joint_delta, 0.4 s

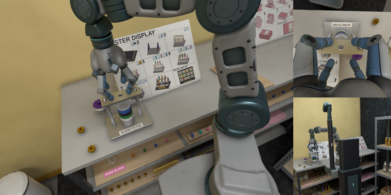R joints 23 -82 12 86 1 82 2, 410 260 201, 0 0 -100, 55 83 0, 69, tips 0 -44 157, 44 0 157, 0 44 157, -44 0 157. Torso joints 572. Base. Camera -35 208 553, 72 -7 -69, -20 -97 -11

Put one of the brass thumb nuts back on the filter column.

R409566562390486551395478t500511499i485500498m500485498r515500498 B500500500
